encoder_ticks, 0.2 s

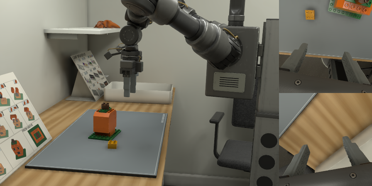R joints 120 18 -125 86 -67 30 -97, 590 -209 976, 0 0 -100, 95 -32 0, 67. L joints 134 49 -122 136 -73 21 -3, 388 323 990, 0 0 -100, 9 -100 0, 70. Torso joints 665. Base. Camera -65 1488 1242, 33 -92 -20, -94 -34 2
3408,2257,621,3022,1287,2387,949,67,3570,2610,665,3591,1218,2289,2012,70,665,0,0,2048

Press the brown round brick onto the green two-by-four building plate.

done
